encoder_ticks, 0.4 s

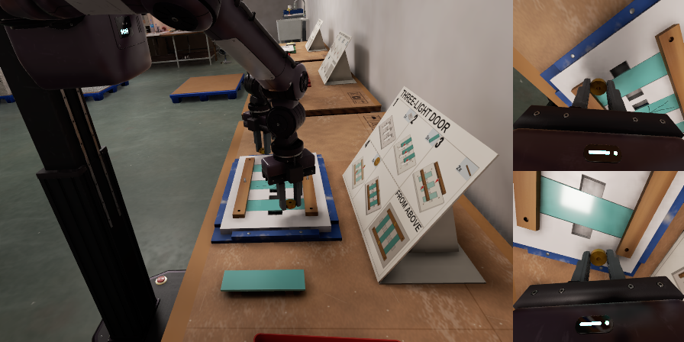R joints 88 23 -126 88 -53 0 -137, 471 -128 62, 0 1 -100, 93 37 0, 27. L joints 83 42 -120 105 -57 -13 20, 397 187 62, 0 0 -100, 77 -64 0, 27. Torso joints 806. Base. Camera 465 -772 489, -9 88 -46, 99 5 -9
3054,2313,612,3046,1450,2047,494,27,2998,2522,677,3239,1399,1897,2280,27,806,0,0,2048

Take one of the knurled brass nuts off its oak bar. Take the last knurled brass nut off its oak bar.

3008,2344,633,3034,1451,2016,487,14,3004,2532,635,3197,1451,1917,1990,14,806,0,0,2048
